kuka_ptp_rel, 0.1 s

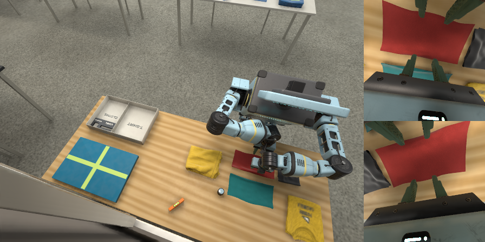R joints 142 16 -99 129 95 -78 111, 348 -25 74, 14 1 -99, -1 -100 -1, 39. L joints 128 9 -90 92 103 -92 -97, 447 -26 73, -14 1 -99, 1 100 0, 40. Torso joints 312. Base. Camera 908 -321 1136, -51 -19 -84, -32 95 -2

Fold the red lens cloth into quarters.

R: PTP_REL {A1 -1.05, A2 -0.13, A3 -1.18, A4 0.32, A5 -1.85, A6 0.54, A7 0.66}
L: PTP_REL {A1 -1.05, A2 -0.11, A3 -0.60, A4 0.22, A5 -1.09, A6 0.76, A7 0.21}
